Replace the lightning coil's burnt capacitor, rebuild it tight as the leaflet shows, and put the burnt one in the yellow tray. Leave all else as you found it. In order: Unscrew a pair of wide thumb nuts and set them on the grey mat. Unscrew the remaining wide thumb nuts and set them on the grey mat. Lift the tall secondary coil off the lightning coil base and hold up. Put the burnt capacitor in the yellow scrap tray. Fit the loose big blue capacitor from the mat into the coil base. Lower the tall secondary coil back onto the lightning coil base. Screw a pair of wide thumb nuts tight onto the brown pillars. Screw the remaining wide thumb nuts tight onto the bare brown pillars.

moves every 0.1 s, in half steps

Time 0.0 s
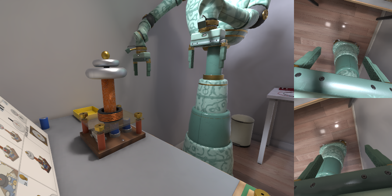C513 R491513457501600500435500576110e502419517 L556502385500600500435500576110e620447417

hold
Le505500491
Le511500476
Le513500470
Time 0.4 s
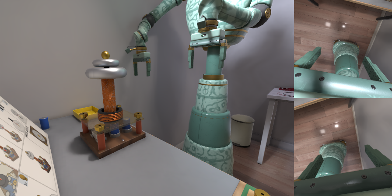C513 R491513457501600500435500576110e502419517 L556502385500600500435500576110e621447415

hold
hold
R502498501 L502498501
hold
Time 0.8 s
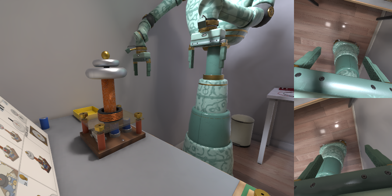C513 R491513457501600500435500576110e502419517 L556502385500600500435500576110e622447412

hold
hold
B500504500
B500514500
B499526500
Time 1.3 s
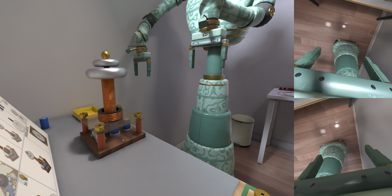C513 R492513456501600500435501576110e503419515 L556502384501600500435500576110e624447410

B499535500
B499541500
B498543500
B498540500
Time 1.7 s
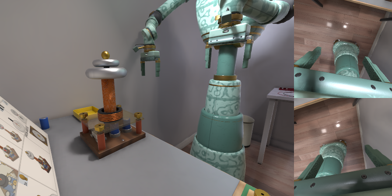C513 R505513442501600500435500576110e515419502 L570502370500600501435500576110e635447398

B499534500
R498500503 B500524500
B500511500
hold
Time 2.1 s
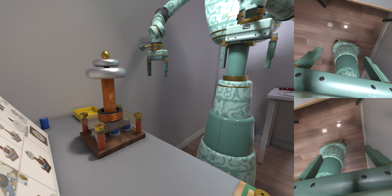C513 R512512433500600501435500576110e522419494 L577502361500600501435499576110e643447390

hold
hold
hold
hold
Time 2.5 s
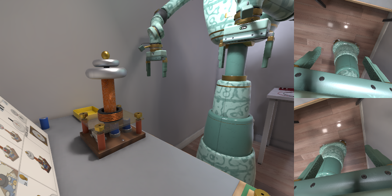C513 R511513434501600500435500576110e522419494 L576502363500600500435500576110e642447390

L501500498
hold
hold
hold
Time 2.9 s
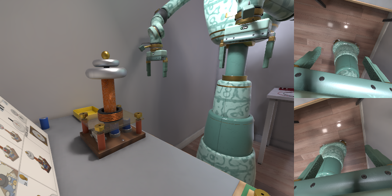C513 R511513434501600500435500576110e522419494 L576502362500600500435500576110e642447390

hold
R501502498 L501502498
R500510500e503514502 L500510500e500510500
R500518503e505528504 L502518501e500522500
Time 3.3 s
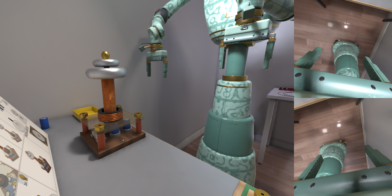C513 R511514434501600500435500576110e523421494 L576503362500600500435500576110e642447390

R500528503e503536505 L502526501e502530501
R500534500e505542504 L500534500e500536500
R501542498e506548502 L500544500e500540500
R502550501e508552499 L500550500e500542497
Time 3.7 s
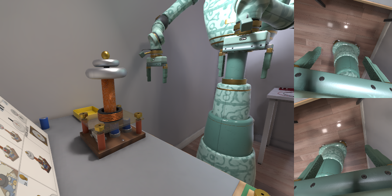C513 R512522434501600500435500576110e524430495 L576511362500600500435500576110e642455390

R500548500e506550499 L500548500e501540498
R500544500e503546500 L500544500e501540498
R502542501e502544501 L502540501e500542500
R503540500e502544501 L502538501e500542500
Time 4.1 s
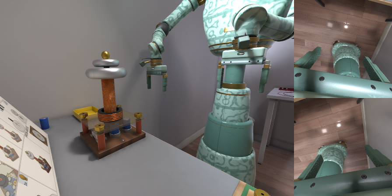C513 R511531434501600500435500576110e525441495 L576520362500600500435500576110e643464389

R500536500e500544503 L500538500e499542502
R500538500e500544503 L500540500e499542502
R500540500e502544501 L500540500e500542500
R500538500e502544501 L500538500e500540500
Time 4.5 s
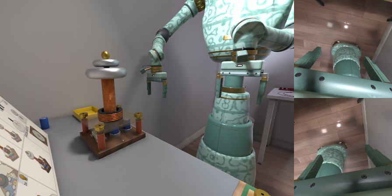C513 R511541434501600500435500576110e525450495 L576530362500600501435500576110e642474389

R502538501e500542503 L502538501e500540500
R502540501e500542500 L502540501e500540500
R500540500e500542500 L500538500e500540500
R500538500e499542502 L500536500e498542499
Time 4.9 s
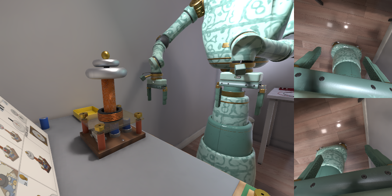C513 R512549434501600500435500576110e525460495 L576538362500600501435500576110e643483389

R500538500e499542502 L500538500e500542500
R502540501e502544501 L502542501e500542500
R502536501e500542503 L502538501e500540500
R500536500e499542502 L500536500e498540499
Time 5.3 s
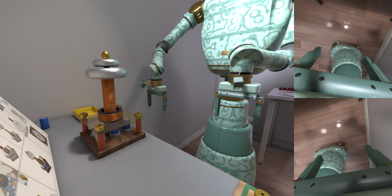C513 R512559434501600500435500576110e525470496 L577548362500600500435500576110e643492389

R500538500e499542502 L500536500e497540500
R500540500e500544500 L500540500e500540500
R500536500e499542502 L500538500e500540500
R502538501e499542502 L502538501e500542500
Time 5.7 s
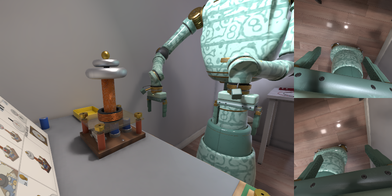C513 R512568434501600500435500576110e525479496 L576557362500600500435500576110e643501389

R502538501e499542502 L502536501e500540500
R502538501e499544502 L500538500e500542500
R500534500e498542503 L500534500e499542502
R498526499e495540506 L500526500e498542503
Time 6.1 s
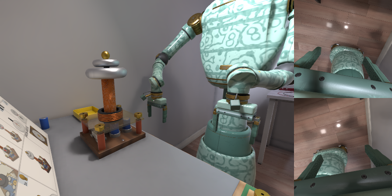C513 R512576434501600500435500576110e525488497 L576565362500600500435500576110e643510390

R500518500e496530505 L500518500e498532503
R500510500e500518503 L500510500e499516502
hold
hold
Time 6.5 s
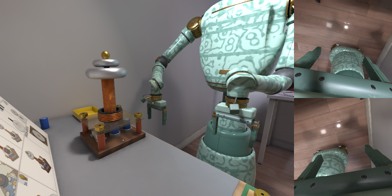C513 R511578434501600500435500576110e524493498 L576567362500600500435500576110e642515390

hold
L491492495499502504500
L463464489495510513500e497496478
L428426485489524527500e494492449
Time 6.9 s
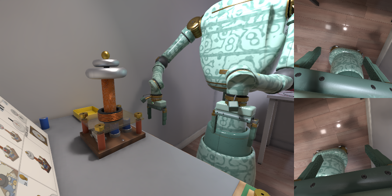C513 R511578434501600500435500576110e524493498 L572564361495600499437498578110e642514388

L405390489485538539500e491486427
L397362511481552546500e491476407
L411350545483564545500e494462394
L444358578485574539500e496450388
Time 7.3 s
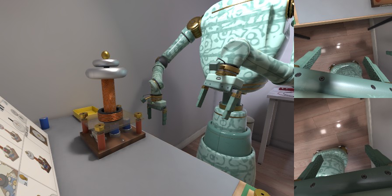C513 R511578434501600500435500576110e524493498 L551536364463593494472495596110e640509369

L487380604487580530500e503440386
L534418613492578517500e510434393
L568450604496572505500e516432405
L586474585498560496500e518438425
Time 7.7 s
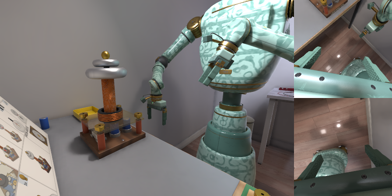C513 R511578434501600500435500576110e524493498 L554517384450586510523502597110e641495346

L584490561499546492500e516448444
L564498538502530491500e512462461
L535500520502516494500e508480481
hold
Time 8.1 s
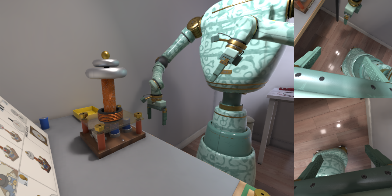C513 R511578434501600500435500576110e524493498 L570514396459588524552501586110e644487337

hold
hold
hold
R504496498498498499500
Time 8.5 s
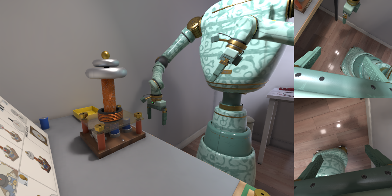C513 R511578434501600500435500576110e524493498 L570514396460588524552500585110e644487337

R516490492497494495500e506506505
R530480485492488491500e513512510
R544468476487480487500e519514515
R551454471481472485500e524518521
